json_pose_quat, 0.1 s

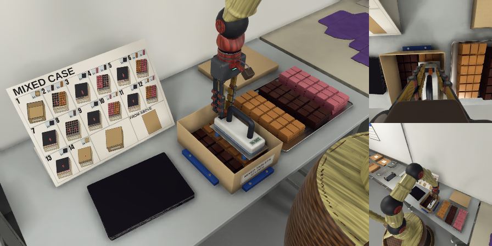R 541 -17 113, -1 0 -100, 0 -100 0, 32. Base. Camera -6 545 778, 58 -43 -69, -60 -80 -1
{"arm": {"position": [0.541, -0.017, 0.113], "rotation": [0.001, -1.000, -0.001, 0.003], "gripper": 0.032}, "base": [0.000, 0.000, 0.000]}

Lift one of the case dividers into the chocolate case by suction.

{"arm": {"position": [0.503, -0.012, 0.129]}}
